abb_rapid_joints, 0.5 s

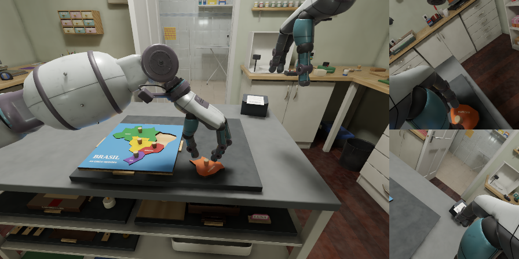R joints 137 56 -65 109 -103 97 -131, 724 -261 279, 0 0 -100, 100 0 0, 119, tips 21 -14 152, 30 130 154, 6 130 155. L joints 123 34 -75 103 110 -72 -32, 663 -50 77, 0 0 -100, 18 98 0, 32, tips 22 -32 154, 30 -84 155, 5 -85 154. Torso joints 279. Camera 269 -4 373, 87 -4 -49, -4 -100 0
T_ROB_R: MoveAbsJ [137.1,56.2,-65.4,109.1,-102.7,96.8,-131.0], vmax, fine, tool0;
T_ROB_R: g_MoveTo 119.0;
T_ROB_R: Set_thumb [21.3,-13.5,151.9];
T_ROB_R: Set_index [30.0,129.6,153.6];
T_ROB_R: Set_middle [5.7,130.2,154.5];
T_ROB_L: MoveAbsJ [123.2,33.6,-74.7,102.9,109.6,-72.0,-32.2], vmax, fine, tool0;
T_ROB_L: g_MoveTo 32.5;
T_ROB_L: Set_thumb [21.8,-31.5,153.6];
T_ROB_L: Set_index [30.0,-84.0,154.7];
T_ROB_L: Set_middle [5.4,-84.8,154.3];
Set_torso [278.6];

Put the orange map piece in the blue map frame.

T_ROB_L: MoveAbsJ [121.4,33.8,-75.1,103.3,108.1,-71.0,-32.7], vmax, fine, tool0;
T_ROB_L: Set_thumb [22.0,-31.5,153.6];
T_ROB_L: Set_index [30.0,-83.9,154.7];
T_ROB_L: Set_middle [5.4,-85.3,154.5];
